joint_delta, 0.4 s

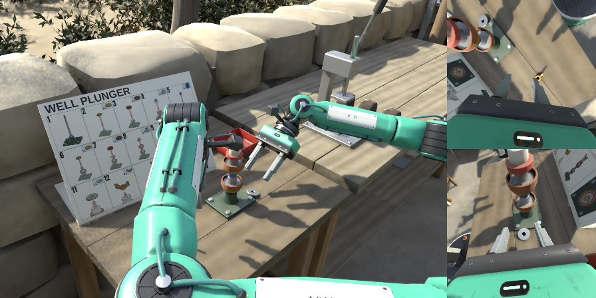R joints 72 6 -68 56 -74 69 -63, 697 131 75, -16 74 -65, 98 21 0, 56. L joints 87 57 -82 91 95 -85 85, 641 347 122, 8 -20 -98, -77 62 -19, 45. Torso joints 584. Camera 87 671 654, 69 -48 -54, -54 -84 5

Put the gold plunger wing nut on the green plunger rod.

R492497499494499496491500 L499510448508442471251500
